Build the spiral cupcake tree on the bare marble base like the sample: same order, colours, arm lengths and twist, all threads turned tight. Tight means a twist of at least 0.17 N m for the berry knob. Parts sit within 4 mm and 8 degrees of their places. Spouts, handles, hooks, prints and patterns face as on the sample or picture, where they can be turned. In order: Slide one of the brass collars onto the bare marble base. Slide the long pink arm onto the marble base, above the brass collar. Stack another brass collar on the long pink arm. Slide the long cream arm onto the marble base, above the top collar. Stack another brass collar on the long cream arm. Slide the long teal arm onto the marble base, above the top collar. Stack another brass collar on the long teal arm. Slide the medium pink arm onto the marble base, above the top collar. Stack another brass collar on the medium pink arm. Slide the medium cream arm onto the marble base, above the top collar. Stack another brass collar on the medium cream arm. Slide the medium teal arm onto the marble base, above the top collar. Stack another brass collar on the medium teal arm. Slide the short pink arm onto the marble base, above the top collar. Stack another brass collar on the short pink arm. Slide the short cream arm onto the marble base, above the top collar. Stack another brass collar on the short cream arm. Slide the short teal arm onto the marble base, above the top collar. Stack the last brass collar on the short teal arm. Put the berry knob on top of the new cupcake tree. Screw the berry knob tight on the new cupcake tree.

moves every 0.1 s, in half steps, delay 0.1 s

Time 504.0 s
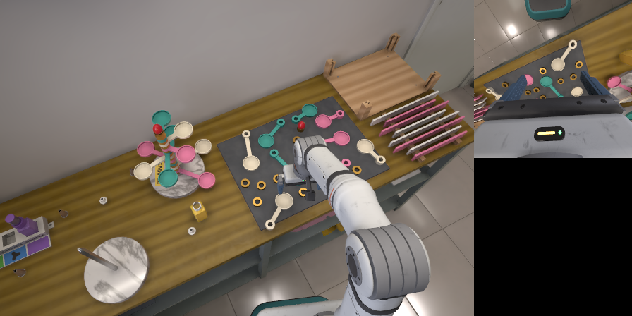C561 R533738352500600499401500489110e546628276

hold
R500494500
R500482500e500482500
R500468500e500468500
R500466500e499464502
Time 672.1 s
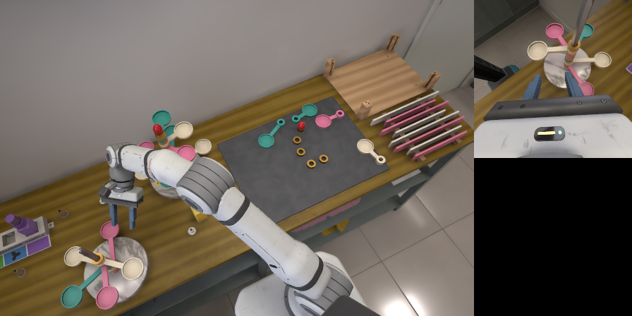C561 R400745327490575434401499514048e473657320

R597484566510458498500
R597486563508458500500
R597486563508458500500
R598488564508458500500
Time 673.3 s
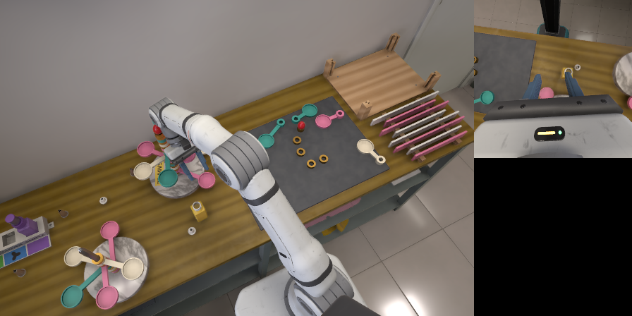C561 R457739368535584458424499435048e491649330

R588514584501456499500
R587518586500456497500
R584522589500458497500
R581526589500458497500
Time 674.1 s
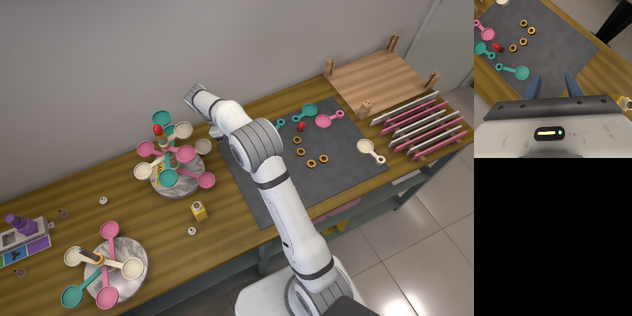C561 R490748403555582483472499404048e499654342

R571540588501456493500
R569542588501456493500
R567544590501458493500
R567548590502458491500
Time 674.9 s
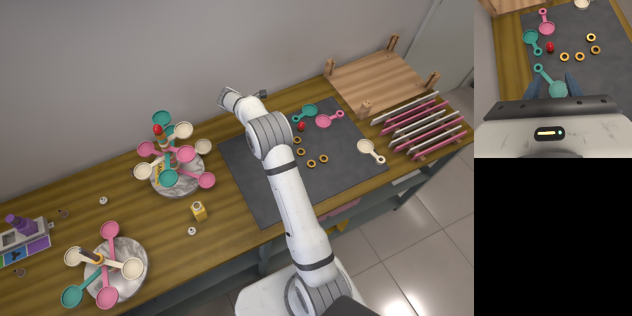C561 R518765438563575518528499404048e507666356

R557568580504460493500
R548572570504466493500
R532568548504476496500
R514558523
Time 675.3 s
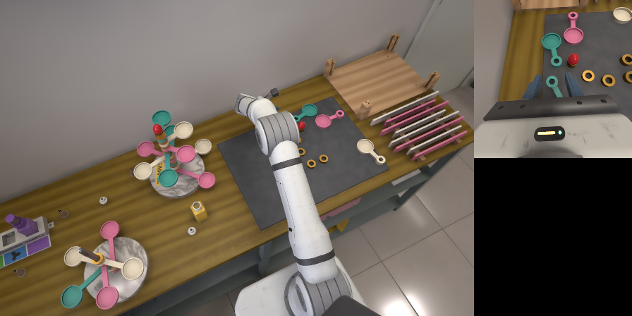C561 R529778453561571535550499414048e513675363

R502538507
R499524501501498501500
hold
hold
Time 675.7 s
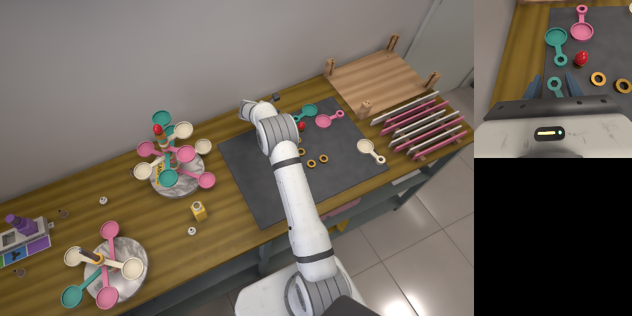C561 R530786455560571538553500415048e514681366

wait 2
R500500500
R500508500
R500522500
R501534499
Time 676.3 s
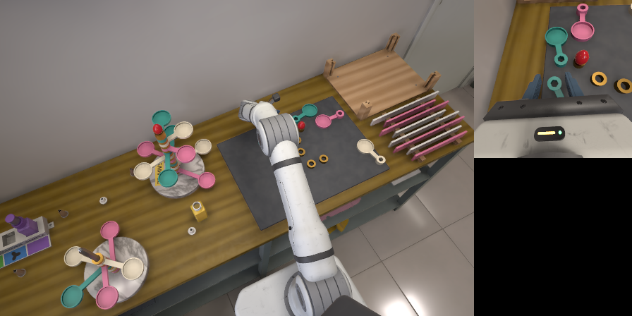C561 R530786455559571538554500416048e514682367

R501538499
R501532499
R500522500
R500514500
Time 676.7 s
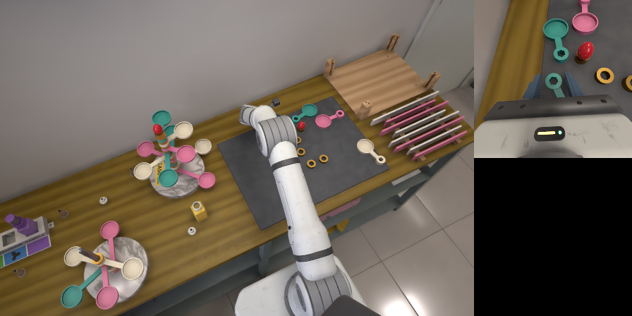C561 R530793455560571538554500416048e514687368

hold
hold
R499498499500500500481
hold
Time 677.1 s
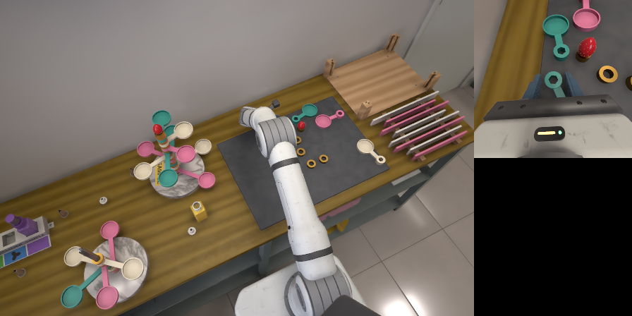C561 R530795455560571538554500416048e513688369

hold
hold
hold
hold
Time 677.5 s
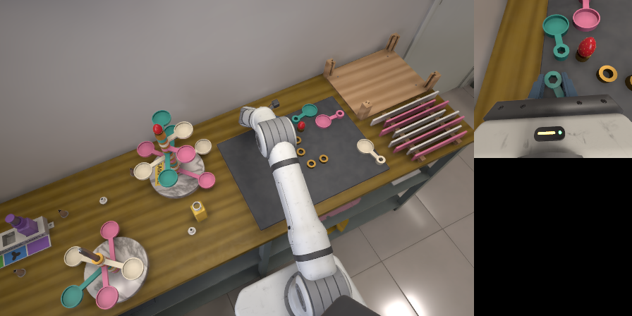C561 R530795455560571538554500416033e513688369

R500500500500500500495
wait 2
R500478500
R500454497500502500500
R489426485499512501500
R478416467499522501500
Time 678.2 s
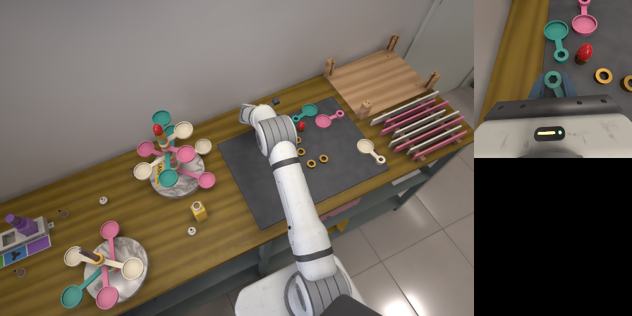C561 R530791455560571538553500415033e513685368

R465412452497532503500
R461416441497538503500
R457420437497542503500
R454422435499544504500
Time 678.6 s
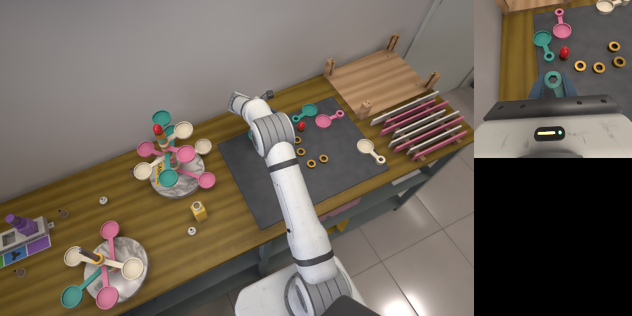C561 R524774447564572525536500407033e510675362

R451426435499542504500
R452426433499542504500
R451428432499542504500
R451430432499544504500
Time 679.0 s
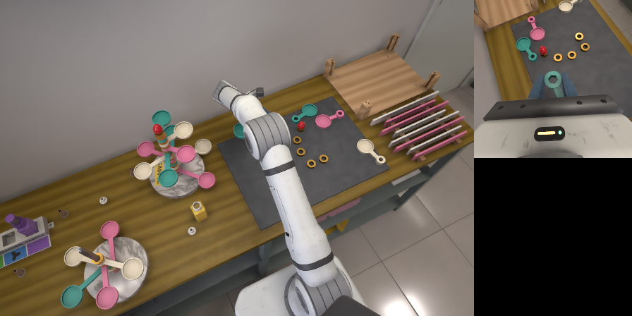C561 R515759434567574506509500400033e506668357

R448432432499544504500
R450434433500544503500
R448436432500542503500
R447436431500542503500
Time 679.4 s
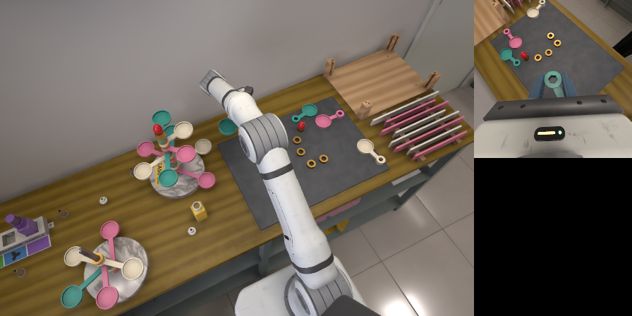C561 R503744419563576485476500403033e504662352

R447436431500542503500
R447438431500544503500
R444440431500544503500
R441442431500542503500
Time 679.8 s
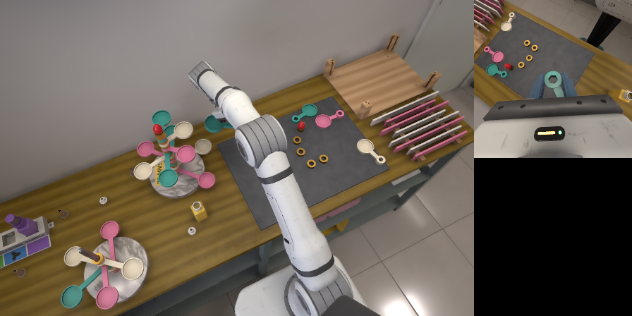C561 R493732405555577468450500413033e502657347

R440444430499542501500
R440446430499542501500
R440450430500544500500
R437452430500544500500
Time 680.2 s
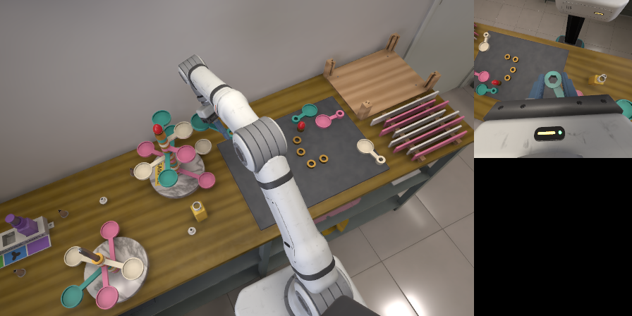C561 R481721391543578455428500431033e501652342

R434456427500544500500
R431460430499542501500
R430466429499542501500
R428470430499542501500
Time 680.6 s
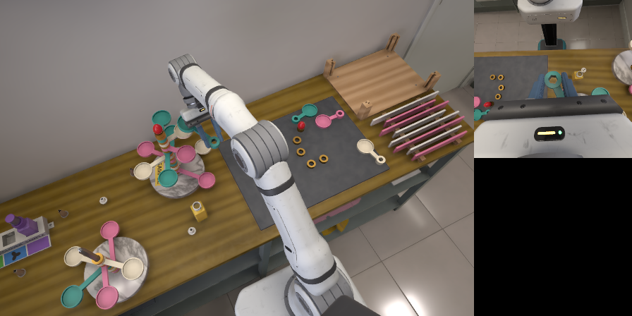C561 R468712377529578444411500454033e501647335

R427474429497542500500
R425476430497542500500
R423482431497544500500
R421486432497544500500
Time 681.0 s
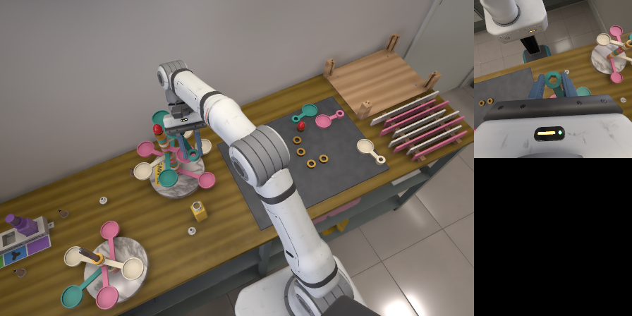C561 R453707363512577438402500481033e501642329

R421490432497542500500
R420492434497542500500
R418494432497542500500
R419498435496542502500
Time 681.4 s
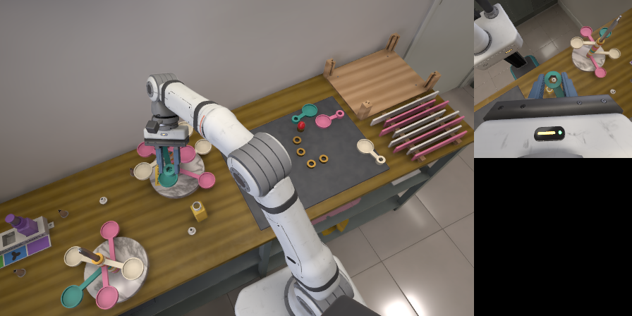C561 R437705350494576435400501510033e501638322

R419500435497542503500
R417502437497542503500
R419504435499544501500
R417506437499544501500
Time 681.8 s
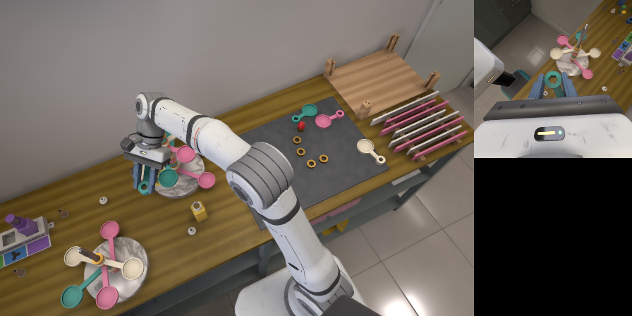C561 R423705338478575437406500534033e500634314

R417508437497542503500
R416508438497542503500
R416510438497542503500
R416512435497542503500
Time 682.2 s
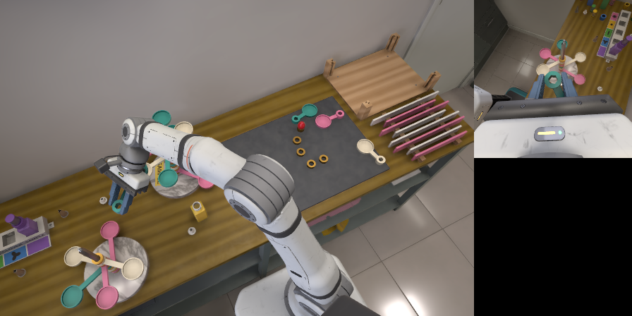C561 R405707324458573446422501562033e500631306

R416516435499542504500
R414520437500542503500
R413526438500540503500
R418530442497536503500
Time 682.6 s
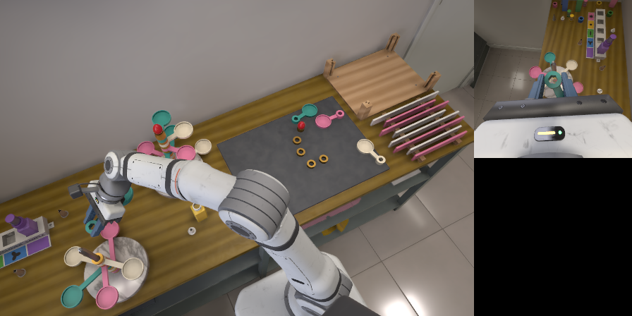C561 R390710313445572457439501580033e498630299

R440536457499526501500
R463538475500514503500
R482532490
R491522498
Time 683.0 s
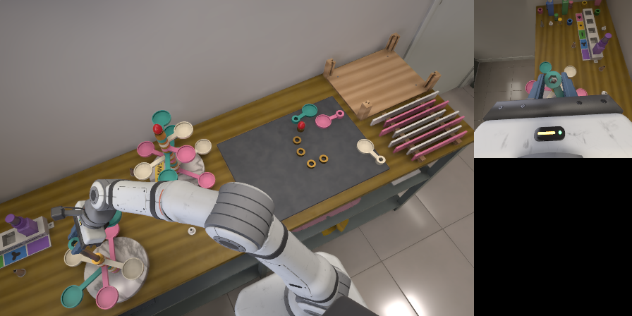C561 R377717303437571468455501589033e492632294

hold
hold
R500500500
hold
hold
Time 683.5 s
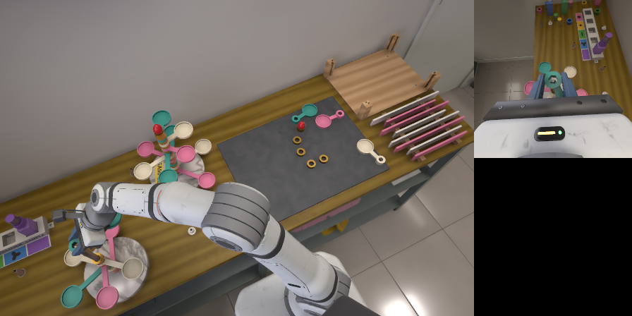C561 R376719303437570468455500589033e490633295

R499510499501504499500
R497520495501506499500
R497526495
R499526499500502500500
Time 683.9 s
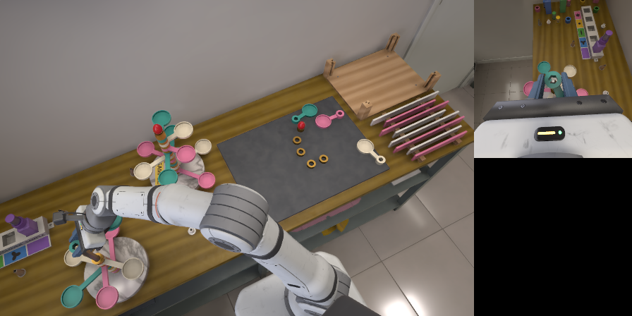C561 R376722303436571470458500591033e490633294

R500526500
R500528500
R500530500
R500536500
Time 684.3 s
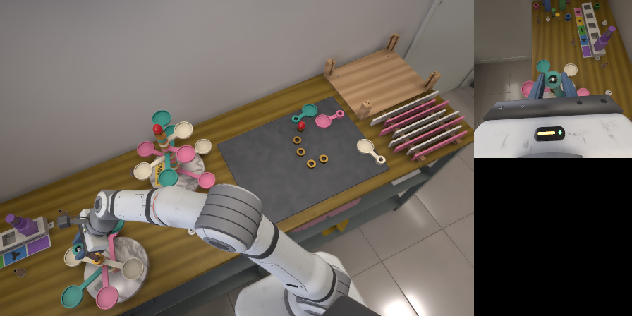C561 R376727302436571470458500591033e487635295

R500556500
R500572500
R500586500
R500586500
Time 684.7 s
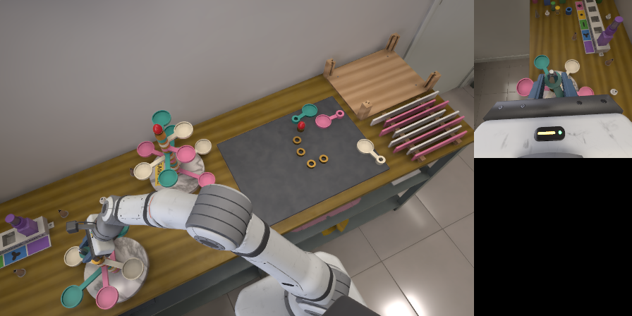C561 R376739303436571470458500591033e483638296

R500572500
R500552500
R500530500
R500518500
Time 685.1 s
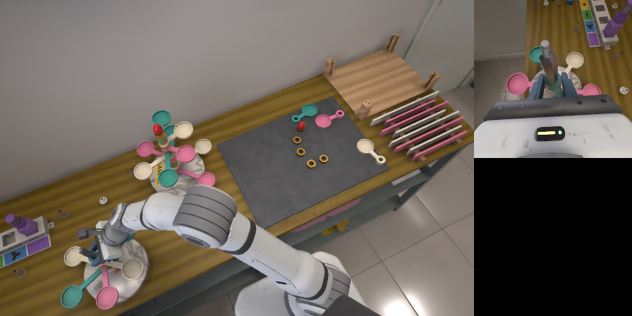C561 R376751303436571470458500591033e476644299

R500508500
hold
hold
R500500500
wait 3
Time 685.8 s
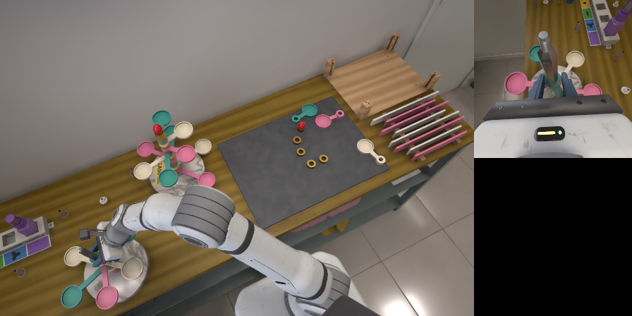C561 R376753303436571470458500591033e475645299

R500500500500500500512
hold
hold
hold
hold
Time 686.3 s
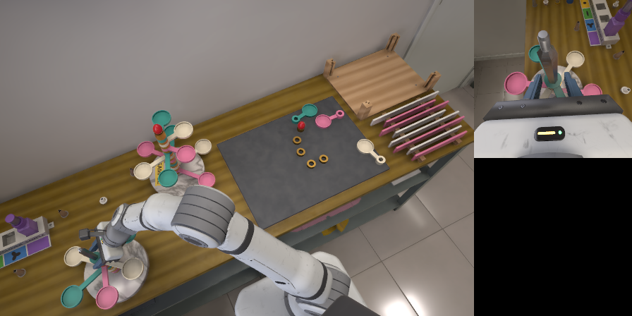C561 R376753303436571470458500591045e475645299

hold
R516490506
R535480515
R552468525
R561464528500500500503
R576464536
